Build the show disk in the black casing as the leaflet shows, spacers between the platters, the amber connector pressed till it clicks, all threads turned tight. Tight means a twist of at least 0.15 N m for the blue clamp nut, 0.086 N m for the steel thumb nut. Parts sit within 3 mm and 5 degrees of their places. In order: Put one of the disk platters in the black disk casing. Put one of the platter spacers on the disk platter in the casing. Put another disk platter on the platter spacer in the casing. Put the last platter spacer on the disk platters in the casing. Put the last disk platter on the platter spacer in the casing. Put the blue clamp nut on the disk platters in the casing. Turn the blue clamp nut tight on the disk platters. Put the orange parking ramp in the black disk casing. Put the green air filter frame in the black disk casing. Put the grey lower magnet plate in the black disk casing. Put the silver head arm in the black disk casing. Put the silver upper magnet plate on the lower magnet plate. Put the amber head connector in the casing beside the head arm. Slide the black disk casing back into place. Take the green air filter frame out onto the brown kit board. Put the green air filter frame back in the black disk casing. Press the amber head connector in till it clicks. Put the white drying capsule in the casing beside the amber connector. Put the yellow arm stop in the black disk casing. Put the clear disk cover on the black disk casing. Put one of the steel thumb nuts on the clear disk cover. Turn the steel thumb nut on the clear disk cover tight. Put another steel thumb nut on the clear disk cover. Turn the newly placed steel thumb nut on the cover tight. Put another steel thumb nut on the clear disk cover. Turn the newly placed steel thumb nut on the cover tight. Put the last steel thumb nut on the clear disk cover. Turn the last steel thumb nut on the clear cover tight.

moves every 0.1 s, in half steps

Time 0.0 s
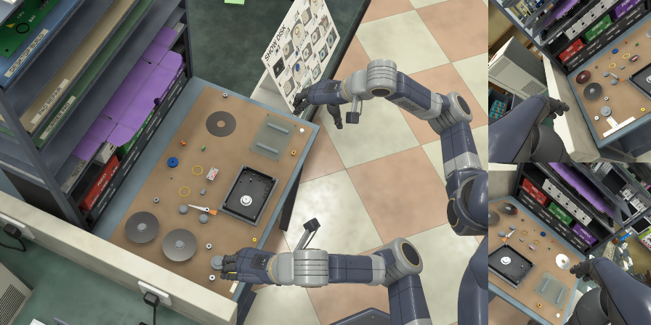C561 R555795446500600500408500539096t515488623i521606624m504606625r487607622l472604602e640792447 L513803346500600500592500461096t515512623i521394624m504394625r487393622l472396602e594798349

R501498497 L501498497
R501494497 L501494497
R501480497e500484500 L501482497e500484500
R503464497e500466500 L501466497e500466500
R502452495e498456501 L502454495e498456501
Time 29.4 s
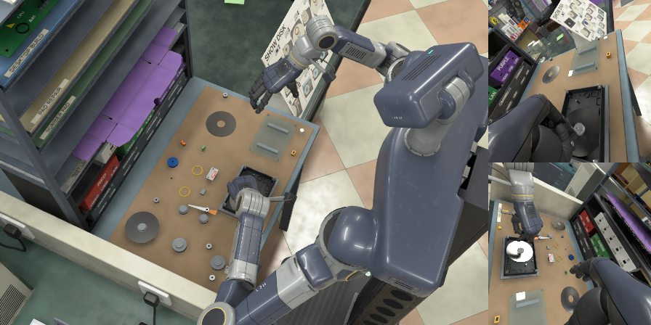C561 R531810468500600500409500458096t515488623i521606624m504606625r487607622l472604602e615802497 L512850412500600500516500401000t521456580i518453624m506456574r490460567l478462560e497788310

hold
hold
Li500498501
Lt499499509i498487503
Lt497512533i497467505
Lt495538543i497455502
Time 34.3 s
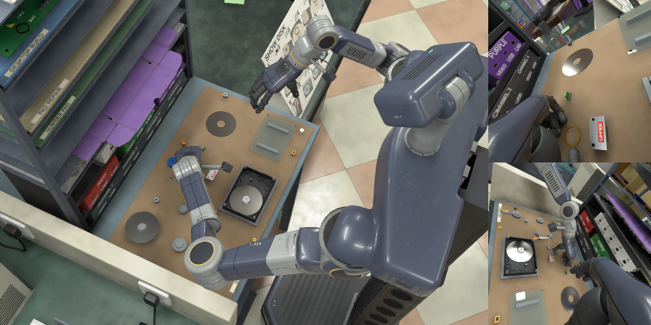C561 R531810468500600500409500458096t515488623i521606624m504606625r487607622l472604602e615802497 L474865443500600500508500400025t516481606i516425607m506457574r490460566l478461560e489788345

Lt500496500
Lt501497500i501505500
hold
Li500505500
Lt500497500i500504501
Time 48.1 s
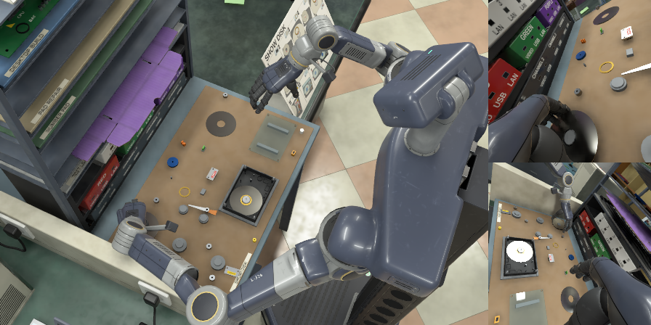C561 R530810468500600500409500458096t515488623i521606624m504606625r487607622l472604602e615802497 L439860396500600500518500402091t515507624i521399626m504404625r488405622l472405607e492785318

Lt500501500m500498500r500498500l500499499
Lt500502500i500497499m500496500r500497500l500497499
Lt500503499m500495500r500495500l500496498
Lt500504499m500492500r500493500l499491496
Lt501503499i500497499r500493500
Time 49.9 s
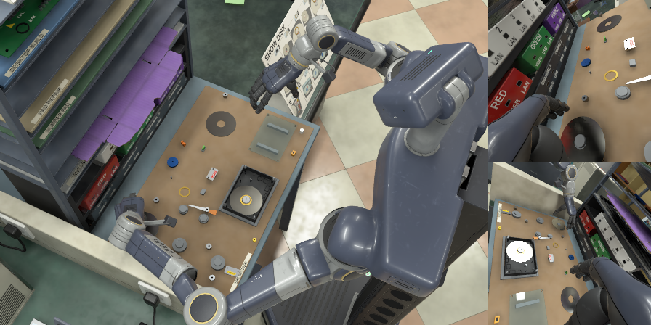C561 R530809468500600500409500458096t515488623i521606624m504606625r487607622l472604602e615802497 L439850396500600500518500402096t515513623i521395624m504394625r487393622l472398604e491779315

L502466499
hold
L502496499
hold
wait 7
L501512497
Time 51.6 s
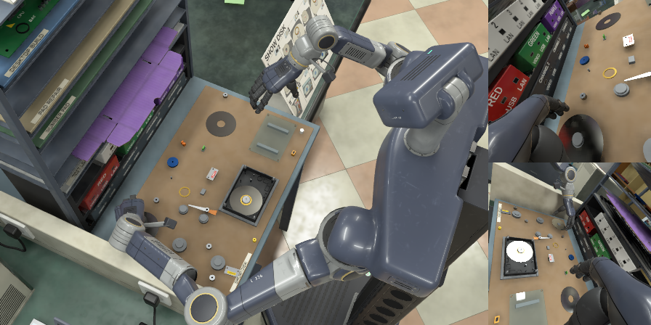C561 R530810468500600500409500458096t515488623i521606624m504606625r487607622l472604602e615802497 L439854396501600500518500402096t515513623i521395624m504394625r487393622l472397603e492781316

hold
hold
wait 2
L502512499
L502526499
L502526499
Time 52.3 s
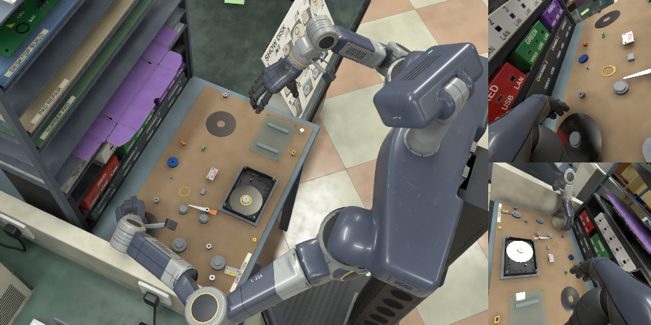C561 R531810468500600500409500458096t515488623i521606624m504606625r487607622l472604602e615802497 L439856396500600500518500402096t515513623i521395624m504394625r487393622l472397603e492783317

L502520499
L502510499
hold
hold
Lt500489502i500508501m500505500r500505500l500504502
hold
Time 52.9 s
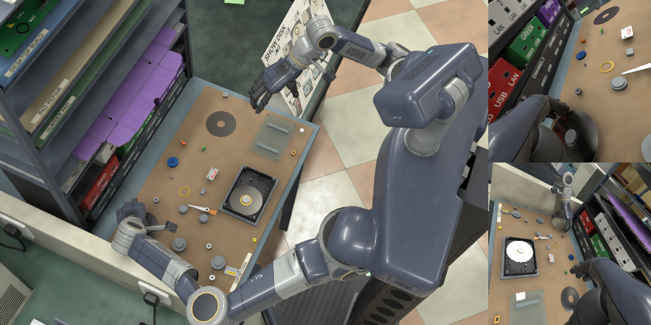C561 R531810468500600500409500458096t515488623i521606624m504606625r487607622l472604602e615802497 L439860396500600500518500402096t515511623i521397625m504395625r487394622l472398603e492785318

Lt500490501i500507500m500505500l500505502
Lt500499500i500500501m500505500r500504499l500505502
Li500500501m500505500l500505502
Lt500496501i500505501m499500500r500506500l499499500
Lt499491501i500507500m500499500r500506500
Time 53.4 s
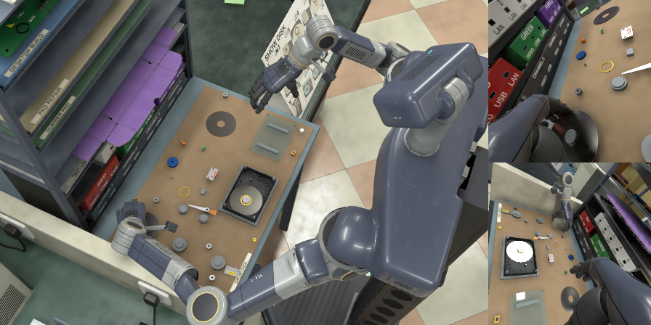C561 R530810468500600500409500458096t515488623i521606624m504606625r487607622l472604602e615802497 L439860396500600500518500402090t515506624i521400626m504401625r488402621l473410609e492785318

Li500505500
Lt500492501m500501500r500502500
Lm500501500
hold
hold
L504494498e495490503
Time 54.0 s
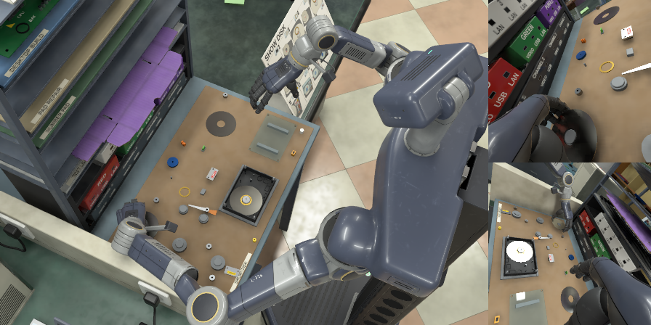C561 R530810468500600500409500458096t515488623i521606624m504606625r487607622l472604602e615802497 L439860396500600500518500402089t515504624i521401625m504400625r487405621l472405607e492785318

L502488499
L502482499
L504478498
L512464501498502501500
L528452507498506501500
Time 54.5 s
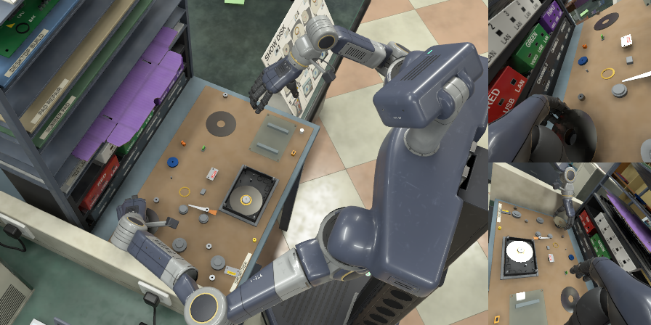C561 R530810468500600500409500458096t515488623i521606624m504606625r487607622l472604602e615802497 L440853397500600499517500401089t515504624i521401625m504400625r487405621l472405607e492781316

L555462514498514501500
L581482522496522500500e500480487
L591494526496524500500e497482495
L594498527496524500500e497486499
L594498527496524500500e495488504
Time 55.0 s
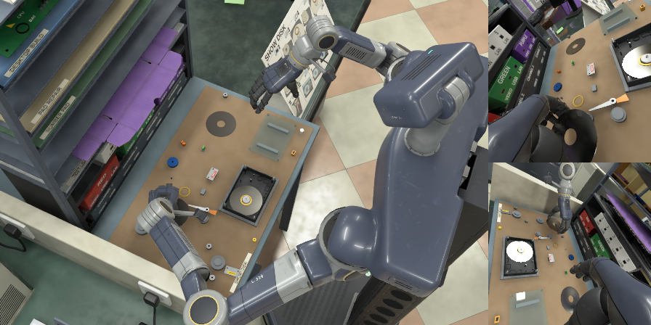C561 R531809468500600500409500458096t515488623i521606624m504606625r487607622l472604602e615802497 L460849402499600496499496400089t515504624i521401625m504400625r487405621l472405607e491775312

L593500525496524500500e492486510
L591500526496524500500
L592498528496524500500
L594498527496524500500
L593498525496526500500t501493501e486490533
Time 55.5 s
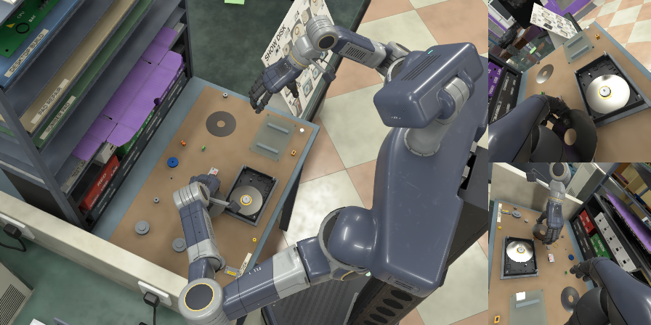C561 R531810468500600500409500458096t515488623i521606624m504606625r487607622l472604602e615802497 L488850411497600492474491404089t515504624i521401625m504400625r487405621l472405607e489772317

L593498525496526500500e484488538
L591500526497524499500e485492544
L586502524497522499500
L575506520496518502500
L552516513498512501500
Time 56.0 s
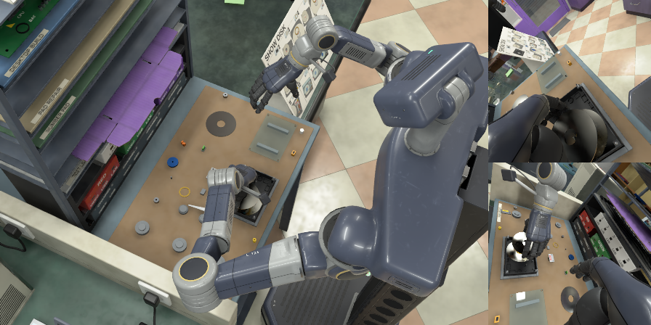C561 R531810468500600500409500458096t515488623i521606624m504606625r487607622l472604602e615802498 L510851417494599489455488412089t516504624i521401625m504400625r487405621l472405607e485769329

L527524505499506498500
L509518500
hold
hold
hold
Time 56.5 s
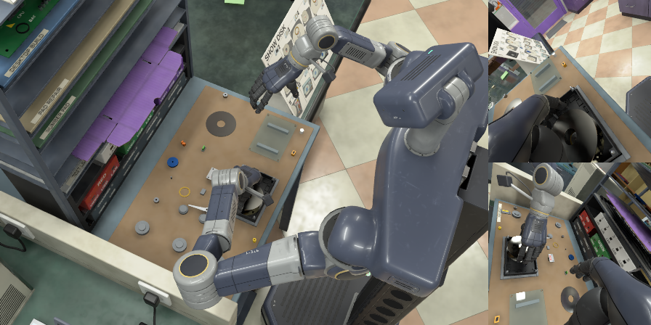C561 R530810468500600500409500458096t515488623i521606624m504606625r487607622l472604602e615802497 L512854418495599489453488413089t516504624i521401625m504400625r487405621l472405607e485772331

L501506497500500504500
L501510497499502507500
L501506497
L499502498501500502500
L501504497
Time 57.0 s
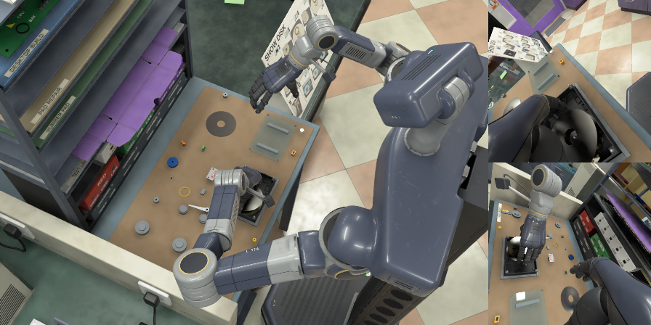C561 R531810468500600500409500458096t515488623i521606624m504606625r487607622l472604602e615802497 L512856418492599489453486413089t516504624i521401625m504400625r487405621l472405607e485772332

L501504497
L501504497
L502502499
hold
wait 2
Lt500496500i500502500r500501500
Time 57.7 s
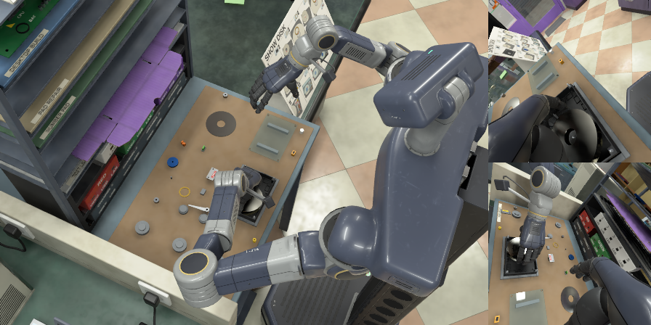C561 R531810468500600500409500458096t515488623i521606624m504606625r487607622l472604602e615802497 L512857418492599489453486413089t516504624i521401625m504400625r487405621l472405607e485773332

Lt500501500i500501500r500500501
Lt500502500i500499500m500498500r500498500l500499499
Lt500503500i500497500m500497500r500497500l500497499
Lt500503500i500496500m500495500r500496499l500496498
Lt500506499i500498500m500495500r500492500l500493497
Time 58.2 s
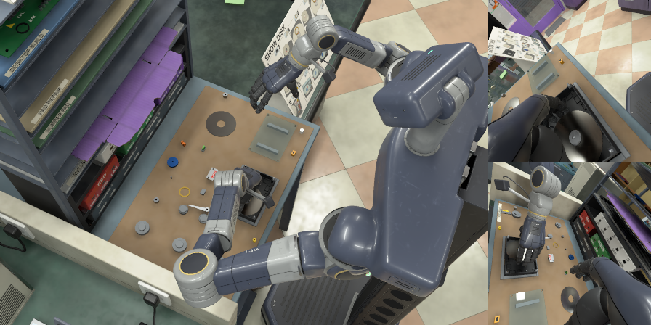C561 R531810468500600500409500458096t515488623i521606624m504606625r487607622l472604602e615802497 L512857418492599489453486413096t516508624i521397624m504397625r487402621l472405607e485773332

Lt500504500i500498500m500498500l500493496
Li500499500m500499500r500495500l499493497
Lt500499500
Li500501500
L501496497
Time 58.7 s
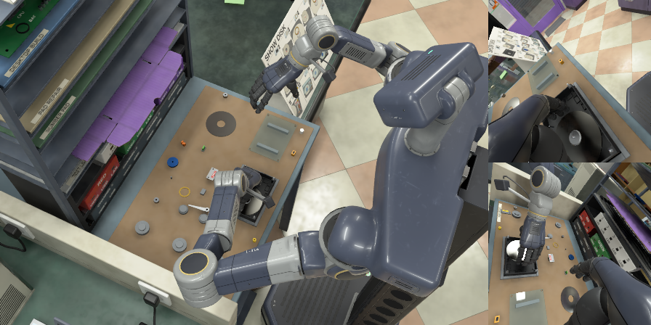C561 R531810468500600500409500458096t515488623i521606624m504606625r487607622l472604602e615802497 L512857418492599489453486413096t516511623i521395624m504395625r487395621l472397603e485773332

L501490497e497486503
L502480499e497484503
L502472499e497482499
L501466497e498482496
L503466497t500500501m500501500
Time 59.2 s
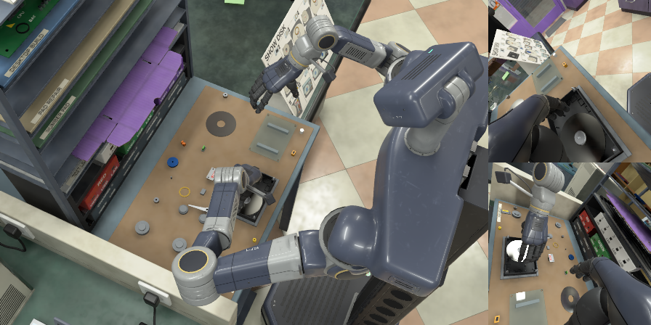C561 R531810468500600500409500458096t515488623i521606624m504606625r487607622l472604602e615802497 L512852418492599489453486413096t515511623i521396624m504395625r487395621l471397603e484768332

L501474497
hold
L502498499
hold
hold
Lm500501500
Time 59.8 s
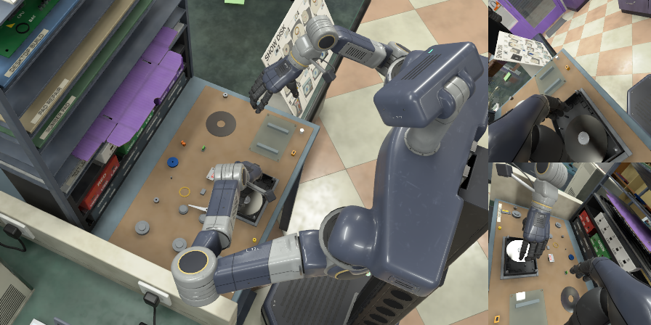C561 R531810468500600500409500458096t515488623i521606624m504606625r487607622l472604602e615802497 L512848418492599489453486413096t515511623i521396624m504396625r487395621l471397603e484767331

Li498499500m500515499r500508501l501502501
Lt500501500i496499500m500540487r500532496l501517506
Li495499500m501554464r502560472l506550499
Lt500501500i496500500m502543453r503554448l507562472
Lm502520464r502530454l505543454
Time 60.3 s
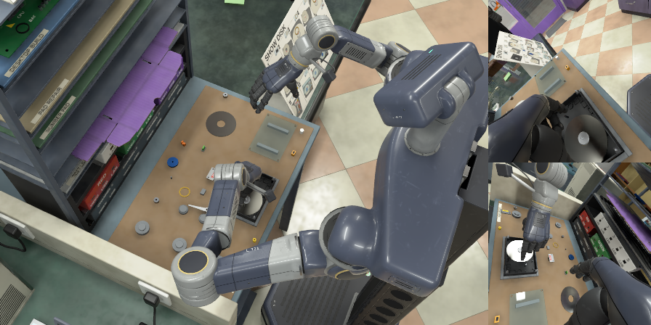C561 R531810468500600500409500458096t515488623i521606624m504606625r487607622l472604602e615802497 L512848418492599489453486413072t515512623i516395624m505455584r490459583l478457591e484767331

Lm501505483r501506475
Lm501501495
Lm500500498r501500498l500499494
Lt500496501i500505501r500499496l501500496
R506498508 L493500499500502500500t500486501i500514501
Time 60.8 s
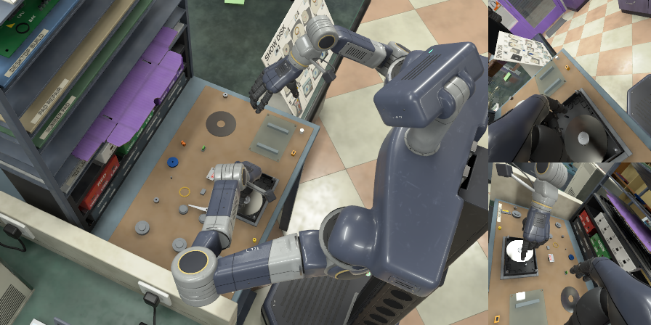C561 R531810468500600500409500458096t515488623i521606624m504606625r487607622l472604602e615802497 L511848418492599489453486413067t516510624i515398625m506456574r490460568l479461561e484767331

R511498524 L481500502500506500500t500485500i500516498
R518500538 L473500504501508497500t499488497i499513493
R523500549 L469502503503510497500t499491491i500514483
R520500544502500499500 L460502505503512497500t500488483i501511485
R514498531 L451502507503516497500t501490486i500503493
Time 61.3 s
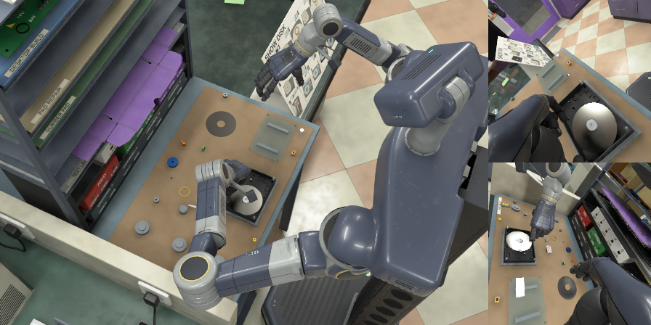C561 R535810478500600500409500458096t515488623i521606624m504606625r487607622l472604602e620802496 L503848419493599491446488417035t515490616i516422610m506456574r490460566l479461560e485771330

R508498518 L444504508503518497500t500495492i500502498e502524514
L442504509505518496500t500496497i500502499e501518517
L442504507505518496500t499500501i500502498m500500499r500500499l500500499
R503498497 L440504508503518497500t500501500i500501499m500501500l500499500
L441504510504518498500t500499499i500501499m500501500
